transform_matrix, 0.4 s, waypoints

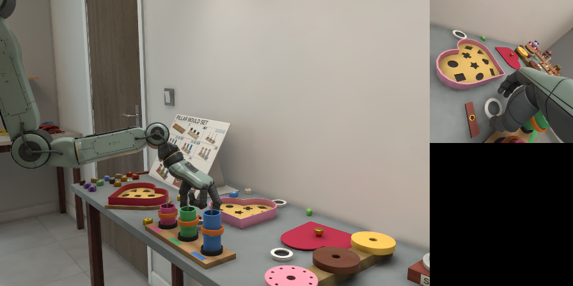R 467 -368 848, 0 1 -100, 30 -95 -1, 61, tips 19 16 149, 31 96 150, 8 97 150, -13 48 80. Base. Camera -401 -1114 1262, 77 61 -17, 62 -79 -1
matrix: 0.953 0.304 0.003 0.467 0.304 -0.953 0.008 -0.368 0.006 -0.006 -1.000 0.848; gripper: 0.061; thumb: 0.019 0.016 0.149; index: 0.031 0.096 0.150; middle: 0.008 0.097 0.150; ring: -0.013 0.048 0.080
base: 0.000 0.000 0.000

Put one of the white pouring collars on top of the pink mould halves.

matrix: 0.955 0.296 -0.002 0.467 0.296 -0.955 0.001 -0.367 -0.002 -0.001 -1.000 0.836; gripper: 0.062; index: 0.031 0.097 0.150
